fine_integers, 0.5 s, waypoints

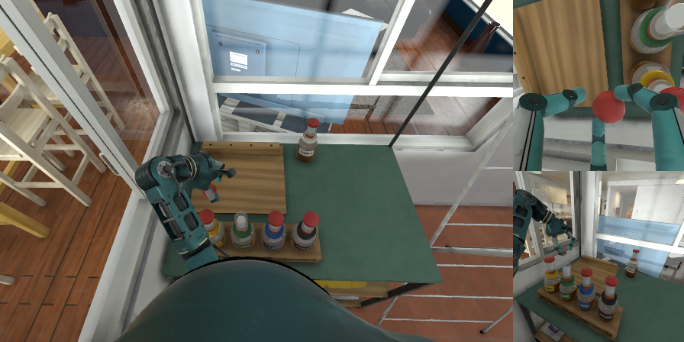R 505 68 243, 17 -18 -97, -66 71 -24, 44, tips 0 -27 151, 28 16 152, -28 16 152. Base. Head -8 55. Camera 102 -10 880, 57 -8 -82, -14 -99 0
50544,6813,24262,-11057,28174,-3462,4424,0,-2682,15059,2763,1595,15187,-2818,1627,15157,0,0,0,-1401,9609

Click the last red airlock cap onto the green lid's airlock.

40500,2803,28305,-11339,28153,-3421,2970,0,-2664,15054,1999,1174,14968,-2054,1206,14941,0,-1,2,-1372,9612
